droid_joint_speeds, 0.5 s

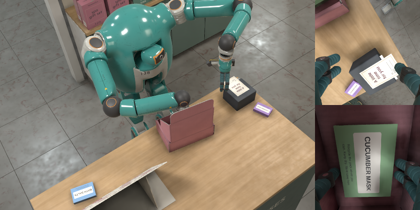R joints 80 32 -63 86 77 -94 75, 480 -42 23, 0 0 -100, 99 -14 0, 94, tips 0 -57 145, 12 54 147, -12 54 147. L joints 94 70 -69 107 102 -93 23, 437 221 167, 0 0 -100, -81 58 0, 92, tips 0 56 145, 12 -54 147, -12 -54 147. Torso joints 482. Base. Camera 1335 -584 1459, -57 28 -77, 52 85 -8

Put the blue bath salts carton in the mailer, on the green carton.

[0.17, 0.06, 0.07, 0.04, 0.17, -0.14, 0.04, 0.25, 0.000, 0.002, 0.000, 0.000, 0.000, 0.000, 0.000, 0.000, 0.000, 0.00, 0.00, 0.00, 0.00, 0.00, 0.00, 0.00, 0.26, 0.000, 0.000, 0.000, 0.000, 0.000, 0.000, 0.000, 0.000, 0.000, 0.000, 0.000, 0.000, 0.000]
